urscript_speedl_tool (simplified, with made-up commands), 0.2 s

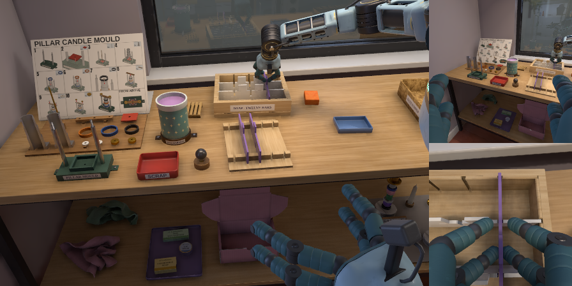R 171 575 1275, 2 84 54, 100 -1 -3, 15, tips 19 -15 131, 19 16 131, -19 8 129, -19 -8 129. L 97 329 301, -45 8 89, 89 3 45, 112, tips 19 66 131, 19 -66 131, -19 -66 131, -19 66 131. Base. Camera 677, -3 57 82, 100 5 0

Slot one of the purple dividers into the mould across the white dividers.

right: speedl(in_tool([-0.017, 0.000, 0.023, 0.00, 0.00, 0.00]), a=5)
right: rq_move(221)
right: set_thumb([0.000, 0.000, 0.000])
right: set_index([0.000, 0.000, 0.000])
right: set_middle([0.000, 0.000, 0.000])
right: set_ring([0.000, 0.000, 0.000])
left: speedl(in_tool([0.000, 0.000, 0.000, 0.00, 0.00, 0.00]), a=5)
left: rq_move(0)
left: set_thumb([0.000, 0.000, 0.000])
left: set_index([0.000, 0.000, 0.000])
left: set_middle([0.000, 0.000, 0.000])
left: set_ring([0.000, 0.000, 0.000])
set_base([0.000, 0.000, 0.00])
